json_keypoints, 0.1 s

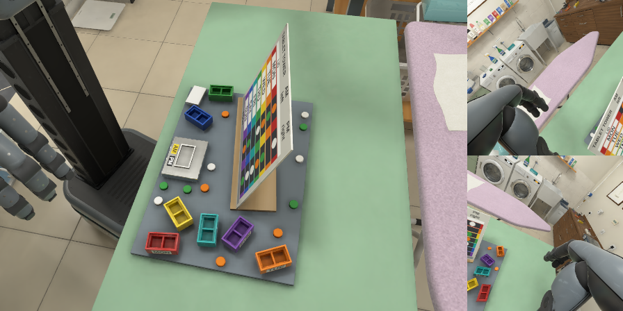R 505 -352 389, 0 0 -100, 100 0 0, 96, tips 17 -13 122, 29 106 123, 6 107 125, -18 107 121. L 581 175 415, -7 -1 -100, -100 -7 7, 77, tips 17 1 124, 28 -92 125, 6 -94 125, -13 -40 67. Base. Camera 800 -404 674, -30 46 -83, 86 52 -2
{"right": {"points": [505.1, -352.4, 508.7, 447.2, -352.5, 388.7, 563.2, -352.5, 388.7], "thumb": [16.8, -12.7, 121.9], "index": [29.1, 106.0, 123.5], "middle": [5.6, 107.0, 124.6], "ring": [-18.0, 106.8, 121.1]}, "left": {"points": [589.6, 175.8, 534.4, 532.9, 171.8, 418.2, 629.3, 178.2, 411.3], "thumb": [17.1, 0.6, 124.0], "index": [27.7, -92.2, 124.7], "middle": [5.6, -93.5, 124.6], "ring": [-13.1, -39.8, 67.1]}, "base": [0.0, 0.0, 0.000]}

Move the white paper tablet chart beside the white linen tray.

{"right": {"points": [506.1, -352.9, 508.1, 448.1, -352.9, 388.1, 564.1, -352.9, 388.1]}, "left": {"points": [607.9, 144.3, 498.2, 556.7, 134.7, 383.4, 632.2, 147.9, 374.5], "thumb": [17.1, -9.5, 124.0], "index": [26.7, -80.3, 124.7], "middle": [5.6, -81.4, 124.6], "ring": [-13.0, -39.8, 67.0]}, "base": [-0.1, 0.0, 0.000]}
